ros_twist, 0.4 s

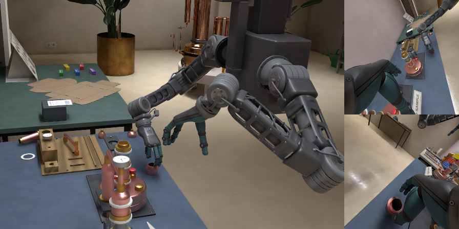R 343 -169 55, 0 1 -100, -17 98 1, 64, tips 15 7 125, 24 87 126, 6 87 126, -10 40 66. L 390 299 332, 0 0 -100, -58 82 0, 96, tips 15 12 123, 21 -106 124, 4 -106 125, -13 -107 122. Base. Camera 839 1359 851, -33 -88 -35, -94 33 5

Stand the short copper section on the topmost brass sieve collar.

right_twist: {linear: {x: 0.002, y: -0.001, z: -0.085}, angular: {x: -0.01, y: -0.02, z: 0.00}}
right_gripper: {position: 0.058}
right_thumb: {thumb_x: 0.000, thumb_y: 0.006, thumb_z: 0.000}
right_index: {index_x: 0.000, index_y: -0.008, index_z: 0.000}
right_middle: {middle_x: 0.000, middle_y: -0.007, middle_z: 0.000}
right_ring: {ring_x: 0.000, ring_y: 0.000, ring_z: 0.000}
left_twist: {linear: {x: 0.000, y: 0.000, z: 0.000}, angular: {x: 0.00, y: 0.00, z: 0.00}}
left_gripper: {position: 0.096}
left_thumb: {thumb_x: 0.000, thumb_y: 0.000, thumb_z: 0.000}
left_index: {index_x: 0.000, index_y: 0.000, index_z: 0.000}
left_middle: {middle_x: 0.000, middle_y: 0.000, middle_z: 0.000}
left_ring: {ring_x: 0.000, ring_y: 0.000, ring_z: 0.000}
cmd_vel: {linear: {x: 0.000, y: 0.000}, angular: {z: 0.000}}
